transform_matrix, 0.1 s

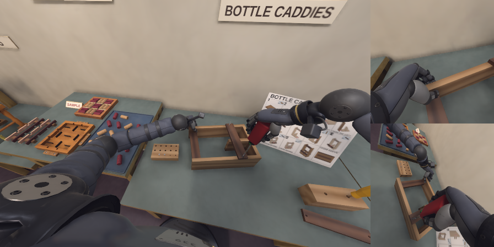R 483 -130 286, 0 0 -100, 48 87 0, 36, tips 15 21 124, 21 73 125, 3 71 125, -12 70 121, -27 68 109. L 606 134 86, 17 -39 -90, -92 -40 0, 13, tips 15 -30 124, 21 -58 125, 4 -59 125, -13 -59 121, -28 -58 109. Base. Head 20 47. Camera 124 27 653, 64 23 -73, 34 -94 0
right matrix: -0.875 0.484 0.003 0.483 0.484 0.875 -0.001 -0.130 -0.003 0.001 -1.000 0.286; gripper: 0.036; thumb: 0.015 0.021 0.124; index: 0.021 0.073 0.125; middle: 0.003 0.071 0.125; ring: -0.012 0.070 0.121; little: -0.027 0.068 0.109
left matrix: 0.357 -0.918 0.173 0.606 -0.831 -0.397 -0.390 0.134 0.427 -0.005 -0.904 0.086; gripper: 0.013; thumb: 0.015 -0.030 0.124; index: 0.021 -0.058 0.125; middle: 0.004 -0.059 0.125; ring: -0.013 -0.059 0.121; little: -0.028 -0.058 0.109
base: 0.000 0.000 0.000
head: 0.346 0.820

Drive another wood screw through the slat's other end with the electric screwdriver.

right matrix: -0.875 0.484 -0.003 0.483 0.484 0.875 -0.003 -0.130 0.001 -0.004 -1.000 0.280; gripper: 0.021; thumb: 0.018 0.056 0.112; index: 0.020 0.052 0.120; middle: 0.004 0.061 0.122; ring: -0.012 0.065 0.120; little: -0.027 0.069 0.109
left matrix: 0.360 -0.917 0.174 0.606 -0.830 -0.400 -0.390 0.134 0.427 -0.004 -0.904 0.086; gripper: 0.000; thumb: 0.016 -0.046 0.119; index: 0.021 -0.051 0.122; middle: 0.004 -0.056 0.123; ring: -0.013 -0.057 0.120; little: -0.027 -0.056 0.109
